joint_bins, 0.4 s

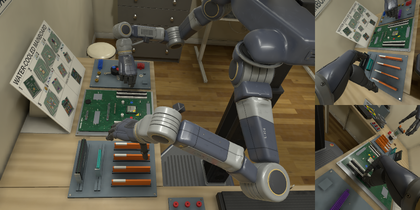R joints 41 39 -61 87 71 -97 -73, 418 -111 68, -1 -1 -100, -25 97 0, 0, tips 15 36 125, 16 58 126, 7 44 65, -10 42 58, -21 41 52. L joints 86 62 -73 108 86 -81 -30, 413 309 192, 0 0 -100, -71 70 0, 96, tips 15 12 123, 21 -106 124, 4 -106 125, -13 -107 122, -28 -104 102. Torso joints 608. Base. Camera 424 746 825, -12 -69 -72, -99 6 10

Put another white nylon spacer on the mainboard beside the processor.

80 134 120 127 131 145 146 0 128 128 128 128 128 128 128 128 128 128 128 128 128 128 128 128 128 128 128 128 128 128 255 128 128 128 128 128 128 128 128 128 128 128 128 128 128 128 128 128 128 128
